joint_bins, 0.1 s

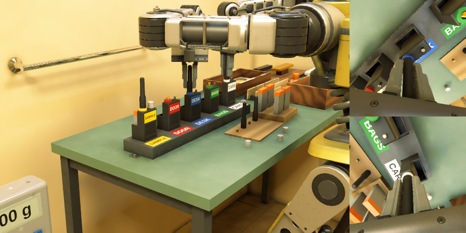R joints 99 34 -99 99 -83 85 163, 446 -123 954, -1 0 -100, 99 -15 0, 16. L joints 90 32 -88 102 -89 92 -162, 430 97 954, 0 0 -100, -79 -61 0, 16. Torso joints 398. Base. Camera -425 1123 1276, 63 -71 -31, -75 -67 0

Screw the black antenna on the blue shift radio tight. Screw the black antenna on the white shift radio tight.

128 128 128 128 128 128 127 64 128 128 128 128 128 128 128 64 128 128 128 128
